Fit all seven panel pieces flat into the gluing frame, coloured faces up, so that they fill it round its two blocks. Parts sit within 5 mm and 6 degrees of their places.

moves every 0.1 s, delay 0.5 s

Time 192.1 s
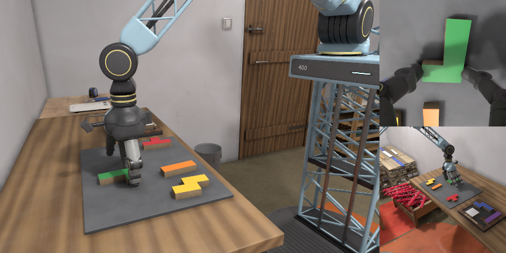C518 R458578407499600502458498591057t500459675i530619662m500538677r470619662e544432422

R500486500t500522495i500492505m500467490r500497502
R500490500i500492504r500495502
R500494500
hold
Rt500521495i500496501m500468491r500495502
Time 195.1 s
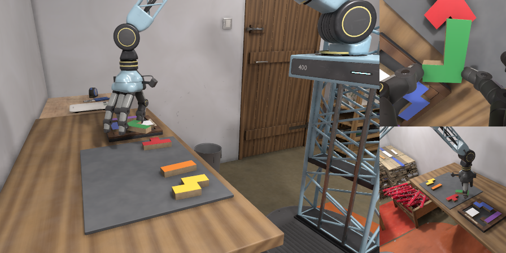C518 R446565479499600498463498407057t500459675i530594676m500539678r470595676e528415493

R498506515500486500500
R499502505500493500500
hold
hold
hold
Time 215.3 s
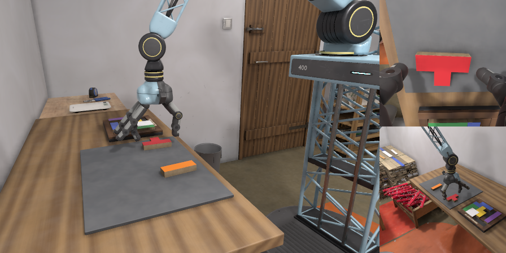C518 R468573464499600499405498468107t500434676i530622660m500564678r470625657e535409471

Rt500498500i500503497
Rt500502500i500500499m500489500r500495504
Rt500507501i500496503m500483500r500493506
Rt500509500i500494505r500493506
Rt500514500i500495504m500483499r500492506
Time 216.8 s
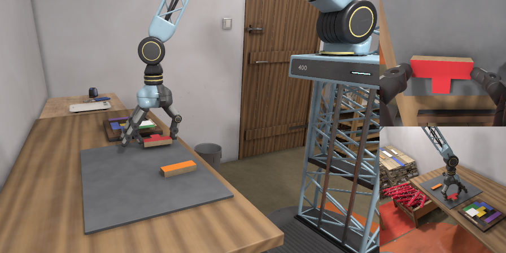C518 R468574464499600500405499468090t500441676i530608670m500554678r470605671e534411471

hold
R500499501
R498497504500505500500
R494495508500511500500
R489493514500521500500
R485491521500531500500
R481490525500537500500
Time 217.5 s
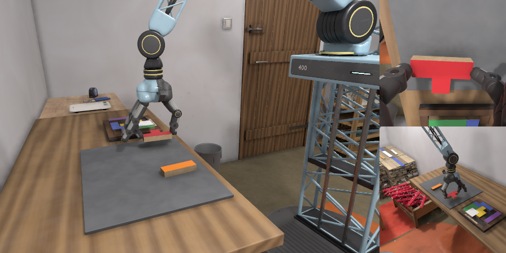C518 R468571464499600500405499468090t500441676i530606672m500554678r470599675e536408471

R480491527500539500500
R480494527501540500500
R480497528501541500500
R480499528501541501500
R480500528500540501500
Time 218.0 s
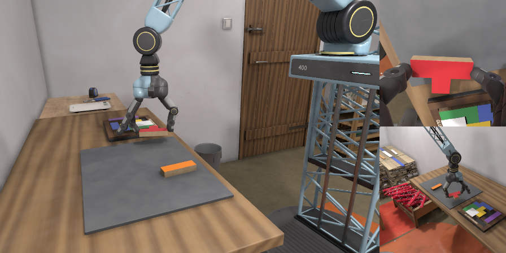C518 R464568470499600500400499497090t500441676i530606672m500554678r470598675e537408470

R480500527500540501500
R480500527501540500500
R480500527501540500500
R480500528500540500500
R480500529500540501500
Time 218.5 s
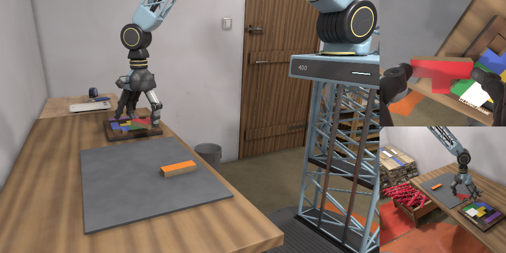C518 R453565485500600501425499566090t500441676i530606672m500554678r470598675e533413467

R479500528501540501500
R480501527501540501500
R480502527500540501500
R480504528500540501500
R480507528500540500500
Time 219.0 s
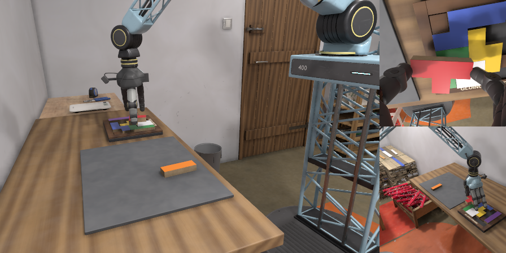C518 R443565499501600500491500600090t500441676i530606672m500554678r470598675e526424465

R482510525500537500500
R484511523501533501500
R489509516501524501500
R493506510500514501500
R497503504500506501500
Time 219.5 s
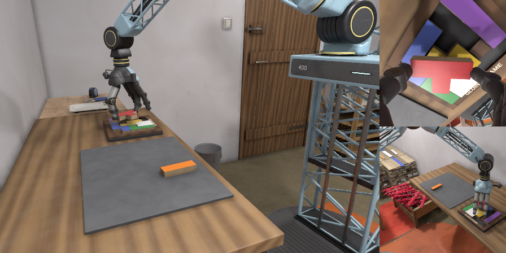C518 R432566514500600500561500579090t500441676i530606672m500554678r470598675e519436467

hold
hold
hold
hold
R500500500499500500500
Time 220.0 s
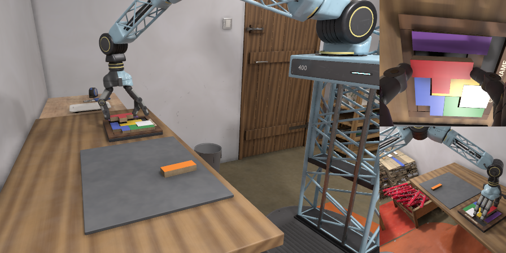C518 R425571524501600500592499538090t500441676i530606672m500554678r470598675e513449472

R500502500
R500504501
R500505500
R500505499
R501505499
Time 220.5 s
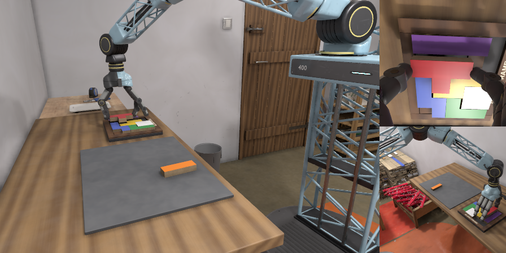C518 R424571525500600500593500537090t500441676i530606672m500554678r470598675e513449472

R501505499
R500505500
R500504500
R500504501
hold
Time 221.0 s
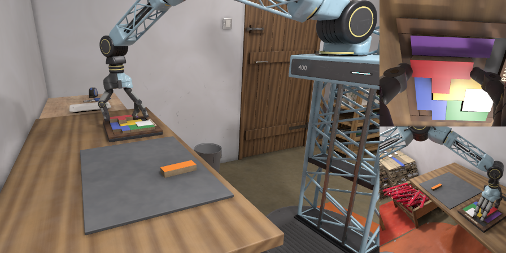C518 R424573525500600499593500537090t500441676i530606672m500554678r470598675e513450473

hold
hold
Rt500511500m500484499r500499500
Rt500505500m500493500
Rt500499500i500501500m500500501r500501500
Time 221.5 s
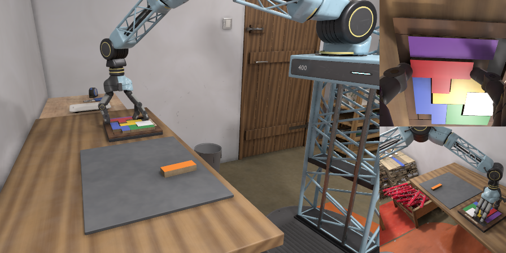C518 R424575524500600499593500537090t500441676i530606672m500554678r470598675e512451473

Rm500501500r500501500
Rt500499500
Rt500499500i500500501m500500499
Rt500498500i500498502m500502500
Rt500494500i500502498m500506500r500505497
Rt500494500i500512492m500508500r500514492
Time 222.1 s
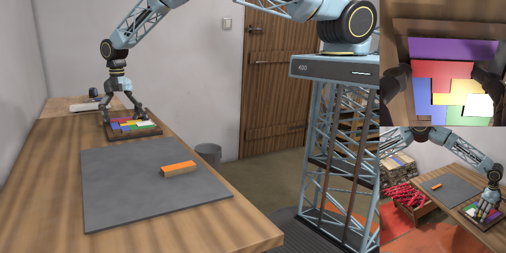C518 R424576525500600499593500537092t500440676i530606672m500555679r470599675e512452473

Rt500496500i500514490r500515490
Rt500499500i500513490r500513491
Ri500509492r500506495
Ri500506494r500507494
Ri500504496r500508494
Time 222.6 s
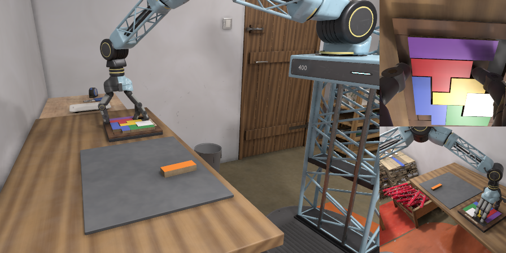C518 R424576525500600499593500537099t500436676i530606672m500559678r470601674e512452473

Ri500503498r500507495
Rr500506495
Rr500505495
Rr500507494
hold
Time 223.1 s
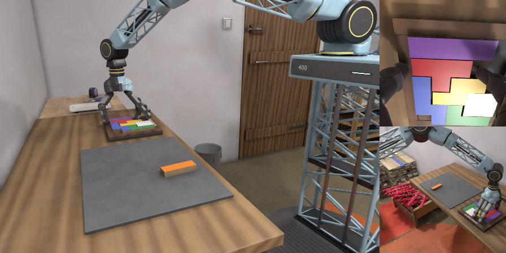C518 R424576525500600499593500537105t500435676i530622658m500563678r470613667e512452473

Rr500503497
hold
hold
R500497500e501499497
R500492500e502497496
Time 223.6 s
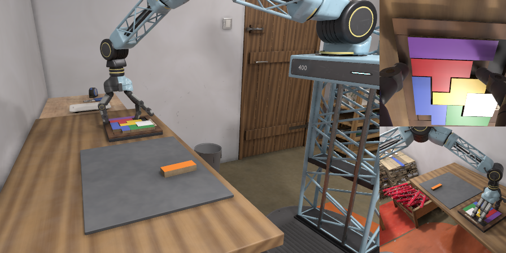C518 R424576525500600499593500537105t500435676i530625657m500563678r470623658e512452473

R500485499
R500479499t500501500m500499500
R503477495500498500500t500504500m500496500
R507479488500495500500t500507500m500493500
R515485475500489500500t500510500m500490500
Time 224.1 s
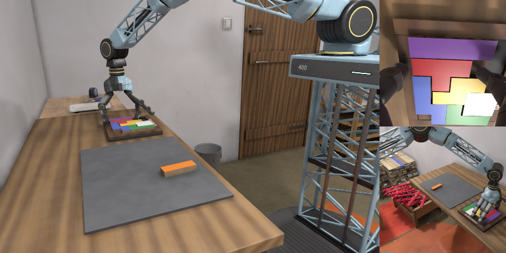C518 R424575525500600499593500537105t500435676i530625657m500563678r470624657e512451473

R523491463500483499500t500509500m500489500
R529496452500479499500t500507500m500488500
R532499447501477499500t500506500m500488500
R533499446501477499500t500506500m500488500e525475466
R533499445500476499500t500507500m500489500e525477468
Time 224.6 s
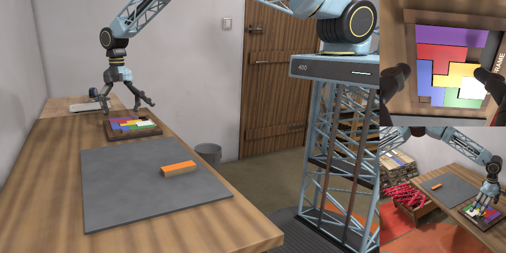C518 R426565521500600499591501542096t500439676i530625657m500558678r470624657e515444470

R533500446500476499500t500509500m500495500e525478472
R533500447501476499500t500511500m500495500e526478475
R533500446501477499500t500512500m500495500
R532499446501477499500t500501499m500496499
R532499446501476499500t500501500m500499500
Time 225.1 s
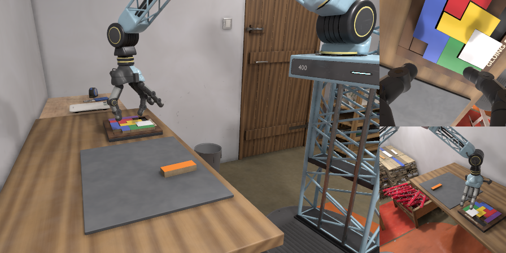C518 R442563495500600500567500574069t500449676i530625657m500541678r470624657e526429455

R533500446500476499500t500503500m500499500
R533501446500476499500t500505500
R533501447500476500500t500505500
R533505446501477500500t500503499i500499501m500494499r500499501
R533509446501477500500t500501500i500500499m500499500r500501500
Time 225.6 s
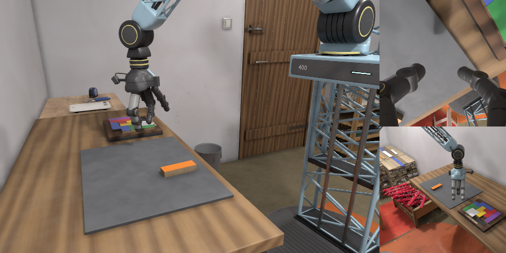C518 R460563466500600502528498596050t500460676i530625657m500533678r470624657e541418441

R531513449500478499500t500501500m500501500
R527514455500480500500
R521512466500484500500i500503497
R514510477500490500500i500503497
R506506490i500503497
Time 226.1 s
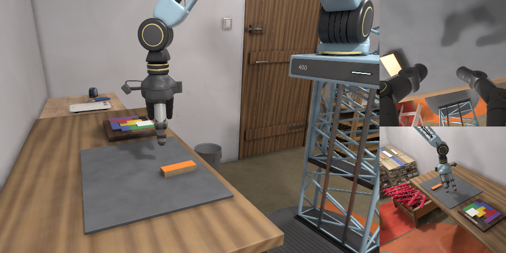C518 R477565437499600503484496599043t500464676i530624657m500530678r470624657e554410431

R502502497499499500500
R501500500i500503497
Ri500506495
hold
R500503499500500499500i500505496
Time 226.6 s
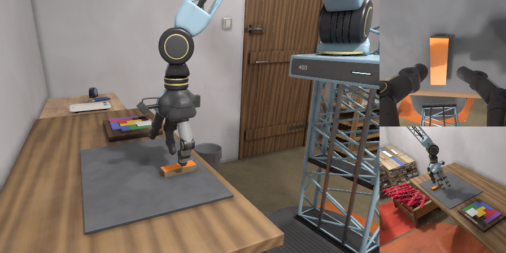C518 R488571418498600504457495590044t500465676i530620661m500532678r470625656e561411423

R501508499i500503497
R501513499
R501514500
R500511500t500504500m500496500
R500508500t500507500m500493500
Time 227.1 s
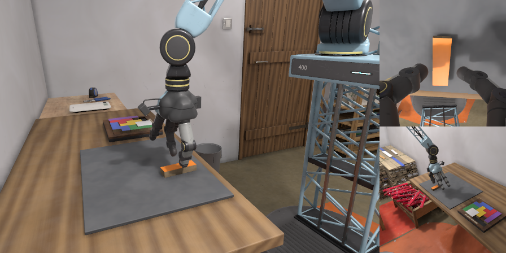C518 R489571417498600503456496590044t500465676i530623659m500532678r470625656e561411423

R500504500t500510500m500490500
Rt500502500m500498500r500499501
Rt500505499i500496503m500493498r500497503
Rt500509498i500493506m500487496r500493506
Rt500511497i500493506m500484495r500492507
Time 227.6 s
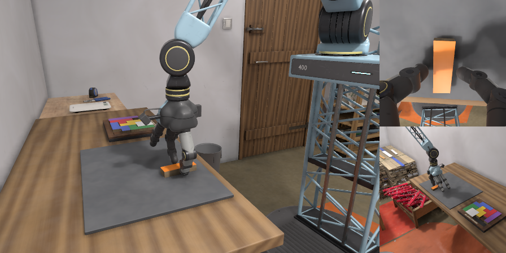C518 R489577417499600503456496590041t500467676i530625657m500531678r470625656e558415422

Rt500511497i500492506r500492507
R500497500i500492506r500492506
R500493500i500492506r500492506
R500488500i500492505r500493505
R500485501i500492505m500485495r500494504
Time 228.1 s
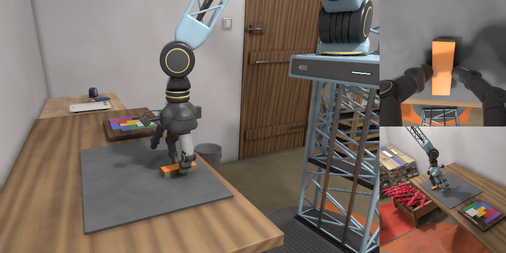C518 R489578417499600503456497590026t500473676i530620661m500523677r470621661e558415422

R500485501i500492505r500498501
R500488500i500492505r500498501
R500493500i500493504r500497501
Ri500496502r500496502
Rr500495503
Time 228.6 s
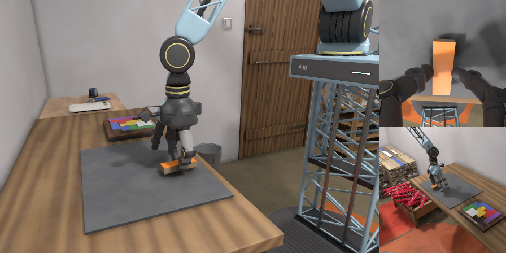C518 R489575417499600503456497590026t500474676i530608670m500523677r470609669e559413422

Ri500498500r500494503
hold
R498498505500502500500i500497501
R496496513500505500500r500497501
R490493528500511500500
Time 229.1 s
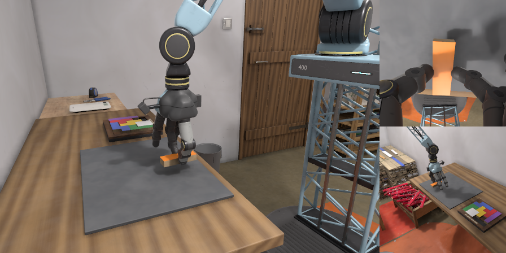C518 R489570417499600503456497590026t500474676i530598675m500523677r470604672e561410423

R485491542500516500500r500497501
R480490552500521500500
R479490557500523500500
R478493559500524500500
R478496560501524500500e481507516
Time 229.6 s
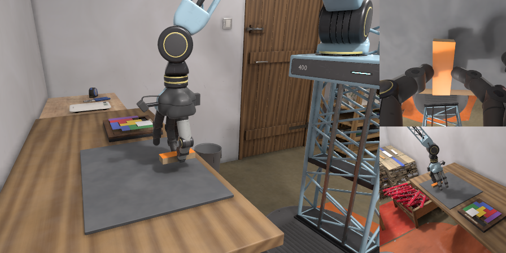C518 R488569421499600503461497592026t500474676i530595676m500523677r470597675e561410424

R478499560501524500500e479510515
R478499559501523500500e478511517
R479500560500523500500e477512519
R478500559500524500500
R478500559501524501500
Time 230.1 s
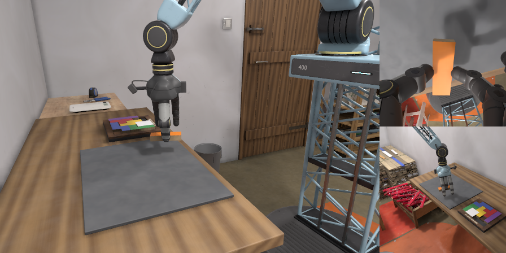C518 R477565450500600503500497600026t500474676i530595676m500523677r470595676e554409434

R478500559501523501500
R479501560500524500500
R478501560500524500500
R478504559500524501500
R478507559501523501500
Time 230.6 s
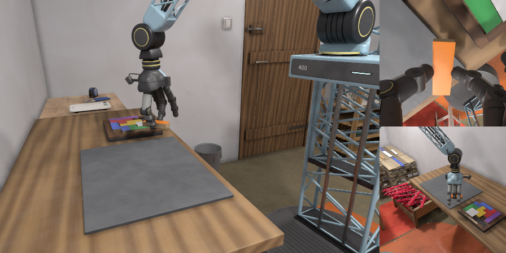C518 R466565482502600503543496590026t500474676i530595676m500523677r470595676e542415444

R480510557501522500500
R482511551500520500500
R486509538500515501500
R491507525500510501500
R496504511501505501500
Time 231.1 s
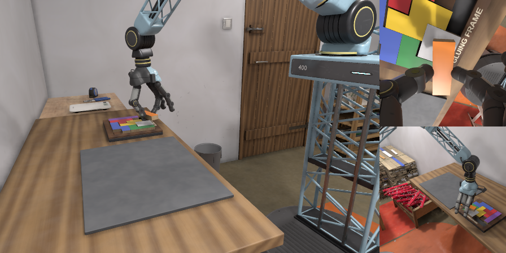C518 R454566513503600502578496562026t500474676i530595676m500523677r470595676e528425457

R499501503
R500499500
hold
hold
R500500499499500501500
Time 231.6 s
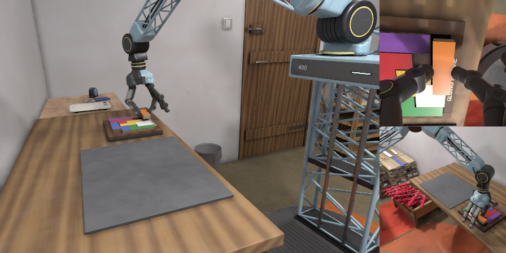C518 R447571535504600500593496538026t500474676i530595676m500523677r470595676e518438471

R499501499498500502500
R499502500
R500504500
R500506499
R500506499
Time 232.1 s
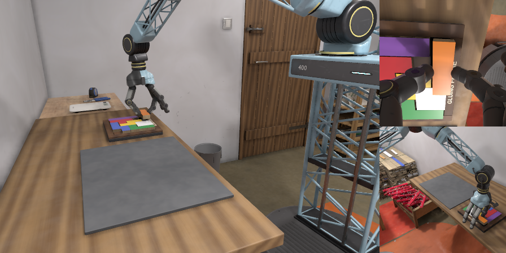C518 R447571535503600501593496537026t500474676i530595676m500523677r470595676e517438471

R499505498
R499504497
R500505498
R500505500
hold
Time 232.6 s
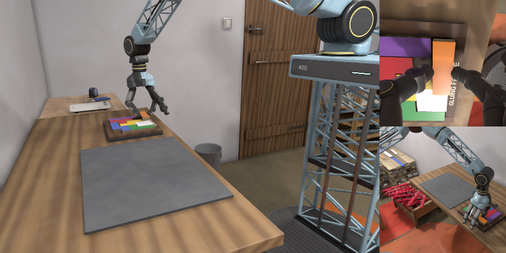C518 R446573535502600500593498537026t500474676i530595676m500523677r470595676e517438472

hold
hold
Rt500508498m500489497
Rt500503499m500496499
Rt500499500m500501500
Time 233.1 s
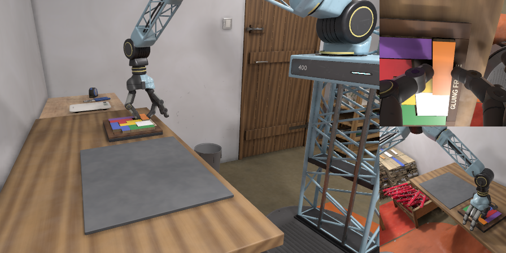C518 R446576534502600500593498537026t500474676i530595676m500523677r470595676e516440472

hold
Rt500499500
Rt500498500m500500499
Rt500497500m500502500
Rt500496500m500502500
Rt500497500
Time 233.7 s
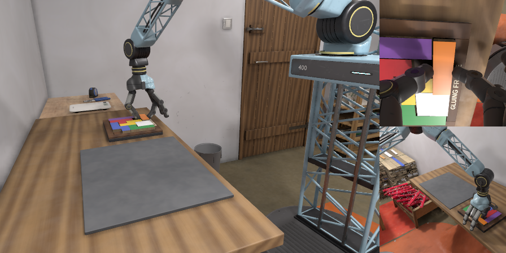C518 R446576534502600500593498537029t500473676i530595676m500525678r470595676e516440472

Rt500499500
hold
hold
R500494500
R501486500t500499500m500501500
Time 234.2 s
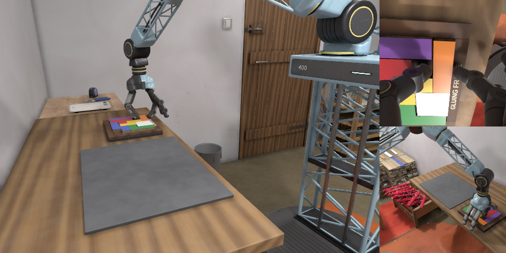C518 R446576534502600500593498537033t500470676i530595676m500527677r470595676e516440472

R505472499t500495500i500514492m500506500r500514492e509483493
R510461498t500491500i500517491m500510500r500520489e514474490
R516453497t500489500i500517490m500512500r500520488
R520451496t500488500i500515490m500512500r500517488
R520453497i500513490r500511491
R518459497i500510492r500507494
R513471499r500504497
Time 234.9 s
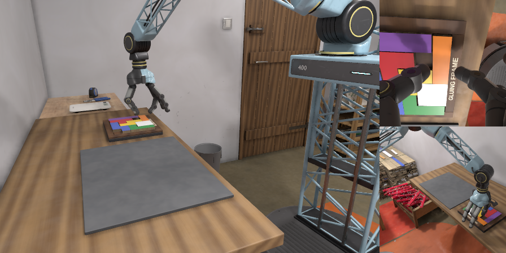C518 R447568534502600500593499537040t500467676i530601673m500530677r470601673e518436471

R508483499
R503492500
Ri500501499
hold
hold
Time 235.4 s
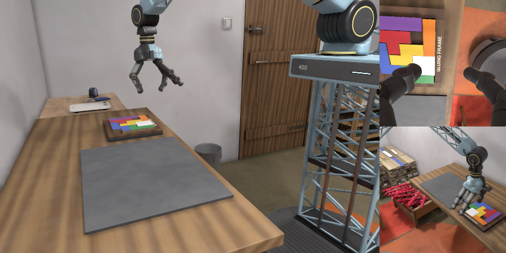C518 R457544532501600500593499537066t500455676i530623659m500543677r470623658e530417466

hold
hold
hold
hold
hold
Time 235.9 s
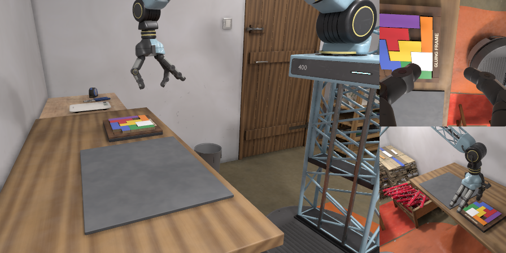C518 R458541532502600500593498537066t500454676i530624657m500544677r470625657e533414466

hold
hold
hold
hold
hold
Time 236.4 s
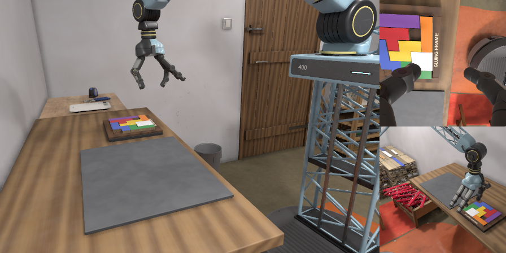C518 R458541532502600500593498537066t500454676i530625657m500544677r470625657e533414466

done
